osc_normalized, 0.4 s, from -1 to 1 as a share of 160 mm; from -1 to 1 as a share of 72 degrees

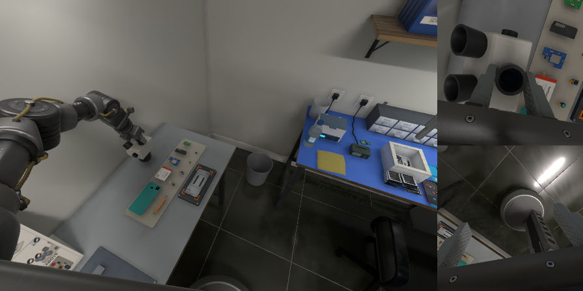R 393 -408 1371, 0 0 -100, -77 -64 1, 110. L 685 461 982, 29 -9 -95, -23 -97 2, 36. Base. Head 7 48. Camera 131 12 1627, 66 8 -75, 12 -99 0

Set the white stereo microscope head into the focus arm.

[0.000, 0.000, 0.000, 0.000, 0.000, 0.000, -1.00, -0.125, -0.029, 0.371, -0.004, 0.033, 0.206, 1.00, 0.000, 0.000, 0.000, 0.000, 0.000]
